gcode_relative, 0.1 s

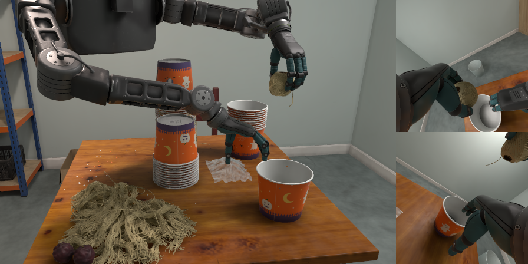R 560 124 179, 15 14 -98, 64 74 20, 92, tips 15 -6 125, 21 102 125, 4 100 126, -12 97 123. L 614 195 395, 0 -1 -100, -95 31 -1, 52, tips 16 -8 124, 21 -76 125, 4 -74 125, -12 -70 122. Base. Camera 1141 -565 578, -71 62 -34, 65 76 1

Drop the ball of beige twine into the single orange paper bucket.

T1 G91 G1 X-8.0 Y-19.1 Z8.7 A0.0 B0.0 C0.0 S96.0
T1 M100 (thumb) -0.4 -1.0 -0.6
T1 M100 (ring) 0.0 1.7 -0.2
T2 G91 G1 X3.0 Y0.5 Z-21.7 A-0.1 B0.1 C0.4 S37.0
